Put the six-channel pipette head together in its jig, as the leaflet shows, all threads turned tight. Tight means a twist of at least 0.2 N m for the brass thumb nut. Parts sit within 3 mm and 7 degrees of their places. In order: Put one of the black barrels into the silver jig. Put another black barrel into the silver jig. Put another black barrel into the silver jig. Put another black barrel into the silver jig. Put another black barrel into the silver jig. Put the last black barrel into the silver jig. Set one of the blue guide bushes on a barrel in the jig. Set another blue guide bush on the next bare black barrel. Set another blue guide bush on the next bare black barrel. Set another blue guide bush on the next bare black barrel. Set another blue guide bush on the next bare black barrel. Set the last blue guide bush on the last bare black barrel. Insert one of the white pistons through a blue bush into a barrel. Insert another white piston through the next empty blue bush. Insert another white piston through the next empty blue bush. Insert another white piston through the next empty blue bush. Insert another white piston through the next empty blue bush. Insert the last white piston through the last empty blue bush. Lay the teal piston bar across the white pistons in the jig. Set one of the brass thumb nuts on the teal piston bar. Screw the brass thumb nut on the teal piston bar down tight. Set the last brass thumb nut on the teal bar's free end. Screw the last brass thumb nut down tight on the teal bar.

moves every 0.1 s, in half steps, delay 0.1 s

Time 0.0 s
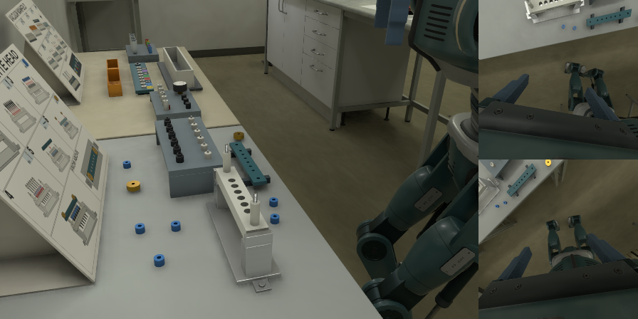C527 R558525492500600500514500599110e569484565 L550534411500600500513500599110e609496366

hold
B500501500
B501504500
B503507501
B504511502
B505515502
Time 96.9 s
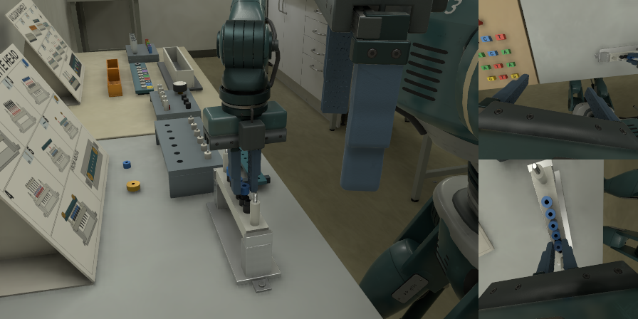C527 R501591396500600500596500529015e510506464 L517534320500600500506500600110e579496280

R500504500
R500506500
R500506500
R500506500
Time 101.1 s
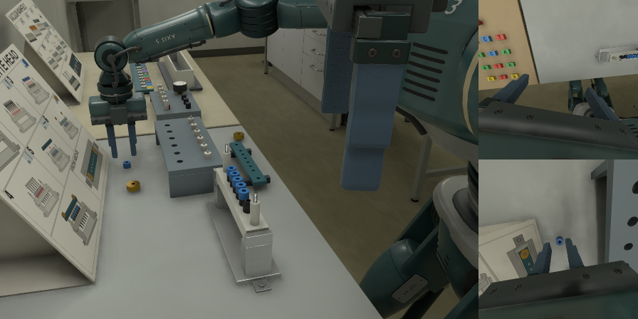C527 R436611465500600500596500529028e507538480 L517534320500600500506500600110e579496280

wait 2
R502508499
R505516497
R505524497
R502526499
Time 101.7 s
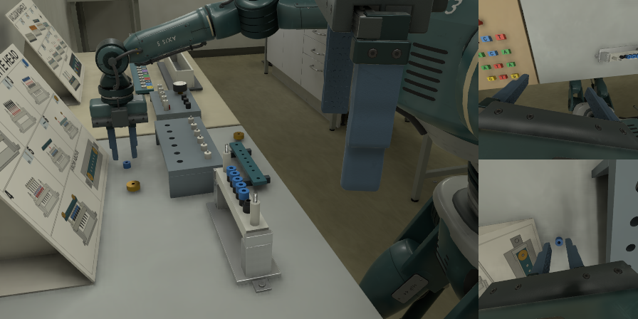C527 R436613464500600500596500529028e507538481 L517534320500600500506500600110e579496280

R500522500
R500512500
R500506500
hold
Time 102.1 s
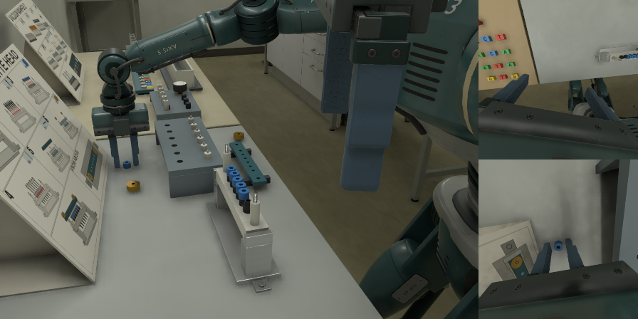C527 R436617464500600500596500529028e507541480 L517534320500600500506500600110e579496280

hold
hold
R500500500500500500472
hold
hold
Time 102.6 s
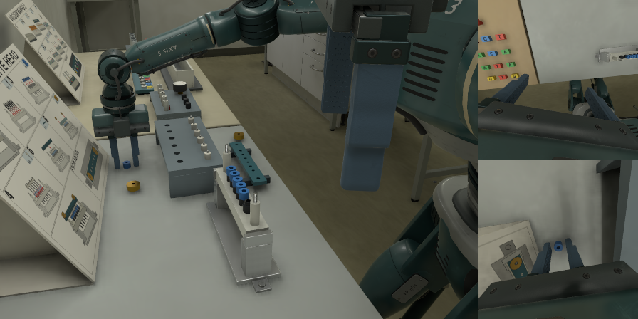C527 R436618464500600500596500529025e507541480 L517534320500600500506500600110e579496280

hold
hold
hold
R502490499
R502474496
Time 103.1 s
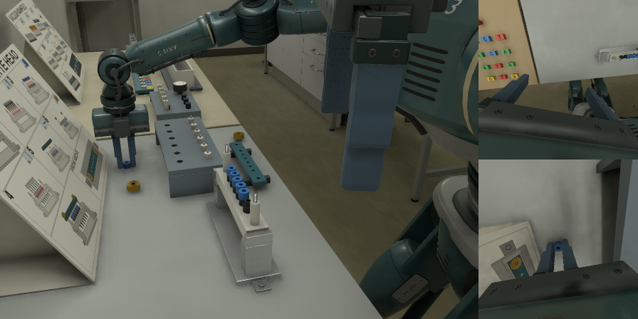C527 R436617464500600500596500529015e507541480 L517534320500600500506500600110e579496280

R512456485
R529442467
R546440449e514432536
R557448437
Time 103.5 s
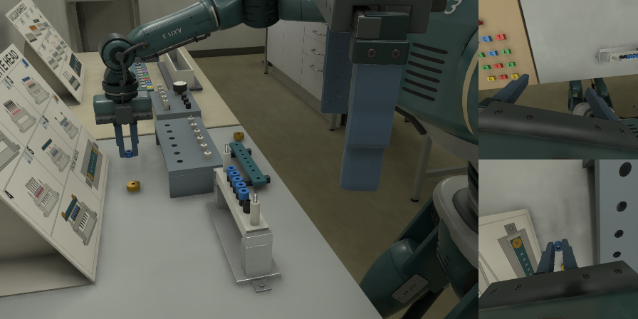C527 R441607459500600500596500529015e508534485 L517534320500600500506500600110e579496280

R564458429
R568464424
R571470422
R573474418
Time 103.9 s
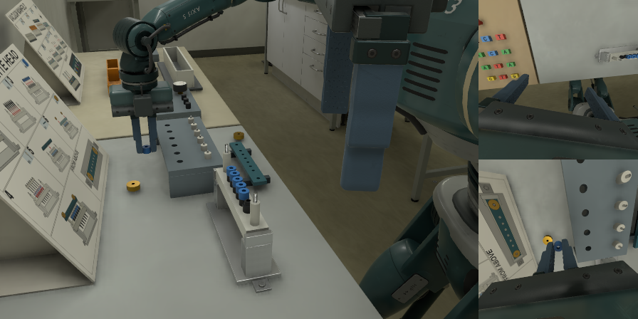C527 R455598444500600500596500529015e510522489 L517534320500600500506500600110e579496280

R573474418
R573474418e501464476
R573474418e500462467
R573474418
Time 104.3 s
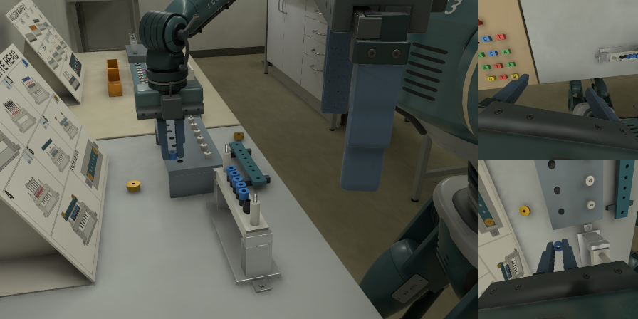C527 R471593427500600500596500529015e511514486 L517534320500600500506500600110e579496280

R573474418
R572476419
R572476419
R570478420
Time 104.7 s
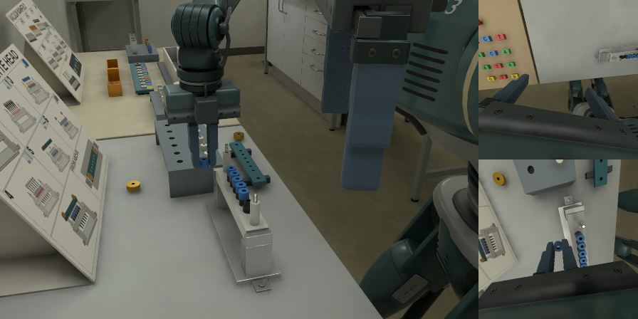C527 R486587409500600500596500529015e511507477 L517534320500600500506500600110e579496280

R568482424
R563488431
R546500449
R524516471
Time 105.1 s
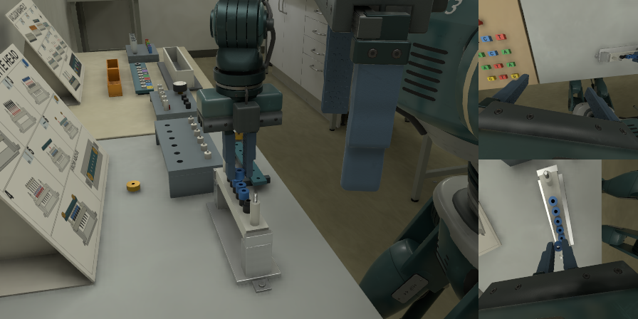C527 R500584394500600500596500529015e511504465 L517534320500600500506500600110e579496280

R509522487
R502518496
R500510500
hold
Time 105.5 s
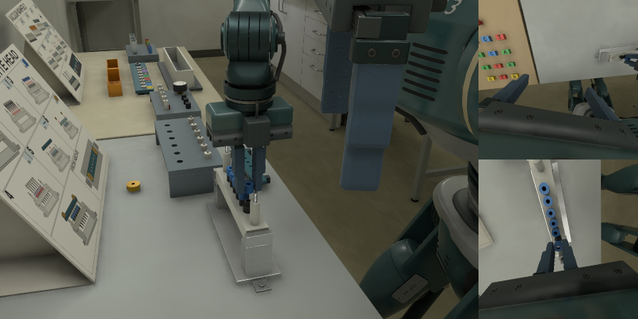C527 R502588391500600500596500529015e510505461 L517534320500600500506500600110e579496280

hold
hold
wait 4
R500508500e501496494
R500516500
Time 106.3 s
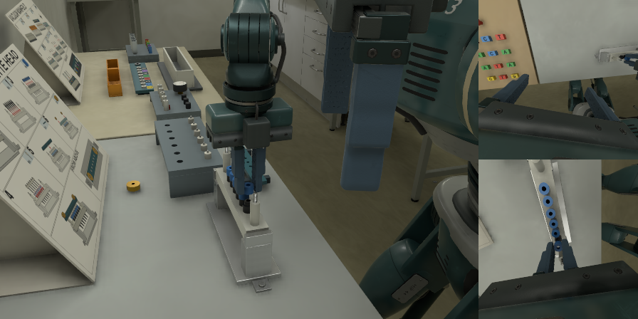C527 R502588391500600500596500529015e510505461 L517534320500600500506500600110e579496280

R500514500
R500512500
R500508500
R500506500
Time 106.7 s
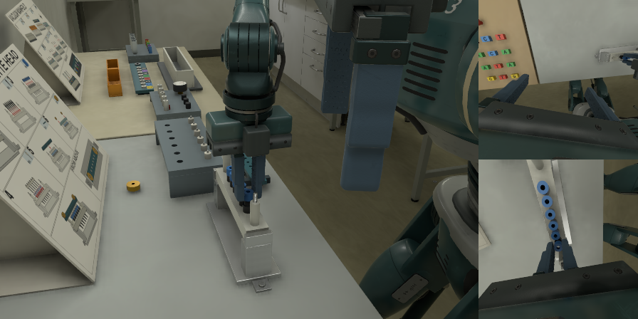C527 R502591391500600500596500529015e510506460 L517534320500600500506500600110e579496280

R500504500
R500504500
R500504500
R500506500
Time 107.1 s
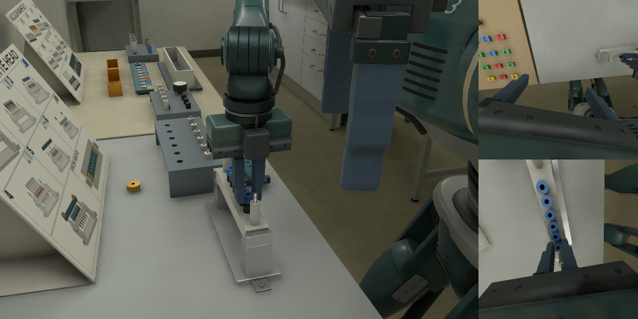C527 R502592391500600500596500529015e509506460 L517534320500600500506500600110e579496280

R500506500
R500506500
hold
hold
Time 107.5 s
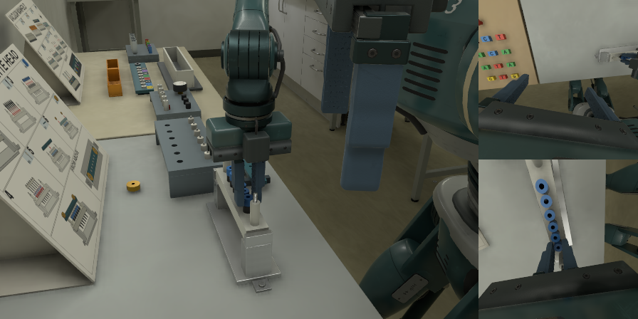C527 R502593391500600500596500529015e509507459 L517534320500600500506500600110e579496280

hold
R500500500500500500510
hold
hold
hold
